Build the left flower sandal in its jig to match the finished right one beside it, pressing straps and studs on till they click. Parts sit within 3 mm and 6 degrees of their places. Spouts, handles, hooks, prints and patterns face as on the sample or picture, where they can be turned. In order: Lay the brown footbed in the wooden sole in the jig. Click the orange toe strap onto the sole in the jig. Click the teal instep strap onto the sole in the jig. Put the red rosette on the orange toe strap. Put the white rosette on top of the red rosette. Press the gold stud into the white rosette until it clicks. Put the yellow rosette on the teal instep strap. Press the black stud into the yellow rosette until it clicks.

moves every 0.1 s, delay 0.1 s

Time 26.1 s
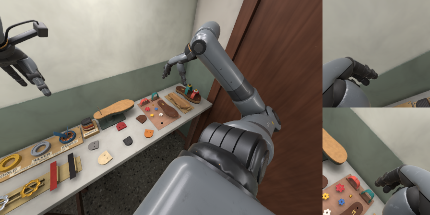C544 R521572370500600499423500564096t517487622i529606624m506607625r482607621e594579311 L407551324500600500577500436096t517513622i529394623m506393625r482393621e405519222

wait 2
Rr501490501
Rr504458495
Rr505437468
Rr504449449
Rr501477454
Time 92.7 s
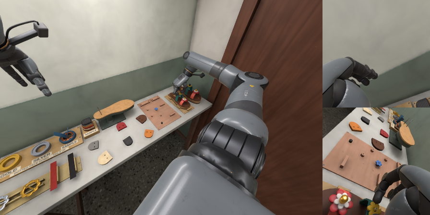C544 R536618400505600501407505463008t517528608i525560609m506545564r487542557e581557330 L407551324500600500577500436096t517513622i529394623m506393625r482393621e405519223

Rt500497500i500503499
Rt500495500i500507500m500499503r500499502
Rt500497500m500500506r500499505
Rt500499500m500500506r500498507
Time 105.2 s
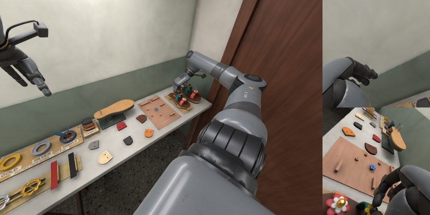C543 R536616402496600499406496466000t516533606i525554607m506544568r487541560e581559331 L407550324500600501577500436096t517513622i529394623m506393625r482393621e405520224

R502508500t500499500i500500501r500500501e502498498
R502503500t500499500i500501500e502498498
R502498500t500498501i500502501e502496499
R501493500t500497501i500503501
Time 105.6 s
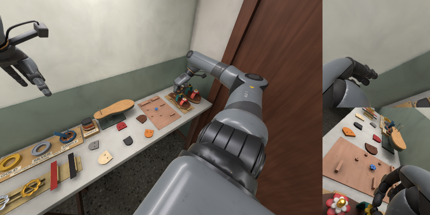C544 R536617401496600498406496466000t516532605i525554607m506544568r487541561e581558330 L407551324500600500577500436096t517513622i529394623m506393625r482393621e405520223

R500487500i500503500
R500477500t500492501i501510501m500500502r500500502
R500471499t501488502i502516501m500500505r500499504
R500464499t501487502i502516501m500500505r500499504
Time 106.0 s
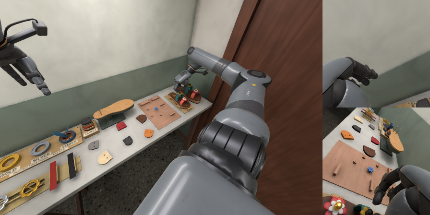C544 R536609400496600498406495466011t516526607i525562608m506544569r487541562e582553329 L407550324500600500577500436096t517513622i529394623m506393625r482393621e405519223

R500461500t501492501m500500504r500499503e499481499
R500468500i500505500r500500502e498484500
R500479499t500500499m500500502
R500490499
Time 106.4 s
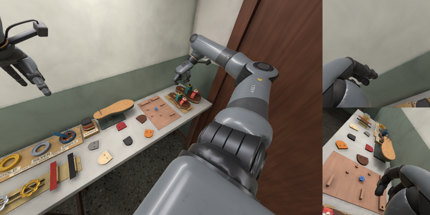C544 R536596401496600498406496466027t517516608i527576609m506544574r487540566e581548329 L407551324500600500577500436096t517513622i529394623m506393625r482393621e405519223

hold
hold
R500500500
hold
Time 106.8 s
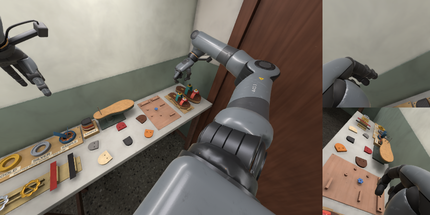C544 R536594400496600498406495466027t517516607i527576609m506544575r487540566e581547329 L407551324500600500577500436096t517513622i529394623m506393625r482393621e405519222

hold
hold
hold
hold
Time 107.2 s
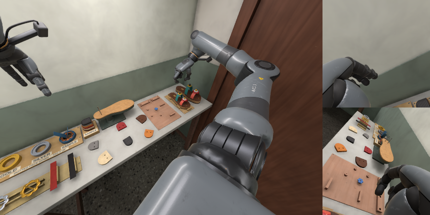C544 R536593400496600498406495466027t517516607i527576609m506544575r487540566e581547329 L407551324500600500577500436096t517513622i529394623m506393625r482393621e405519223

hold
hold
hold
hold
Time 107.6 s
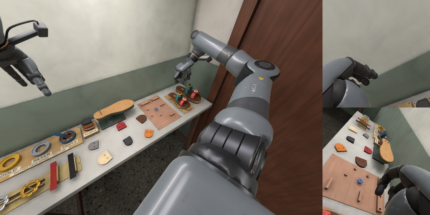C544 R536593400496600498406495466027t517516607i527576609m506544575r487540566e581547329 L407551324500600500577500436096t517513622i529394623m506393625r482393621e405519223

done
